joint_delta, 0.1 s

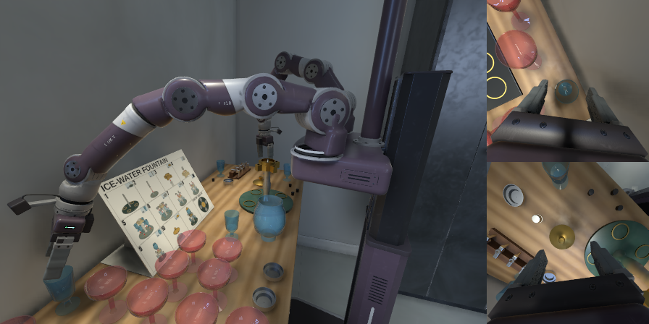R joints 18 40 22 98 -10 22 -67, 413 -319 169, -5 -6 -100, -85 52 2, 84. L joints 38 78 2 50 -24 29 -132, 533 610 138, 18 39 -90, 92 -40 0, 74. Torso joints 845. Base. Camera -31 761 507, 45 -84 -30, -88 -48 1

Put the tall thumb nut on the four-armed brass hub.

R560594480401553511508500 L500500500500501500499500 B500500500
